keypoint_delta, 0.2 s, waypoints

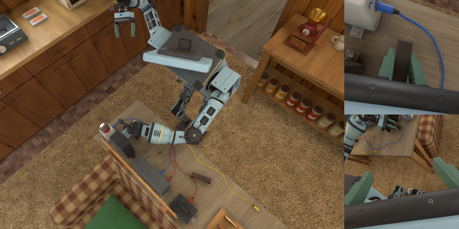R -321 941 1017, -3 66 -75, -88 34 34, 110. L -339 1268 555, -45 81 37, 64 0 77, 23. Base. Camera 1308, -4 89 46, 100 5 0

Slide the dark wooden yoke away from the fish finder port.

R500500500 L489504509490500487517500523 B500500500
